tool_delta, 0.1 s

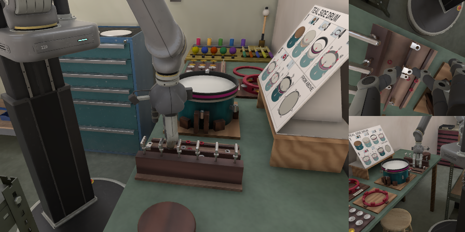R -23 404 629, -1 100 7, -17 -7 98, 23, tips 0 -25 176, 30 105 171, 0 21 178, -30 101 174. Base. Camera 468, -1 47 88, 100 2 0

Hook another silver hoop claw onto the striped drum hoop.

R500501493500500500485t500506498i500496502m500493497r500499500 B500500500
